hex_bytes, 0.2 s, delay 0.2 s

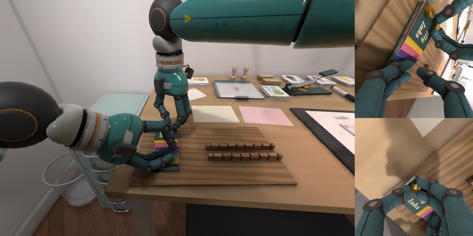R -16 241 330, 0 100 0, 80 0 -60, 7, tips 0 -13 145, 12 13 146, -12 11 146. L -22 242 229, 65 65 40, 49 -76 43, 8, tips 0 13 145, 12 -12 147, -12 -12 147. Base. Head -1 35. Camera 285, 0 57 82, 100 0 0

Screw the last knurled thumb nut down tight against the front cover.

80C8017F6804803D35FFF8008127F08008008008007F07F2800800800800800800EA8800800800800800800800800800800800800800800
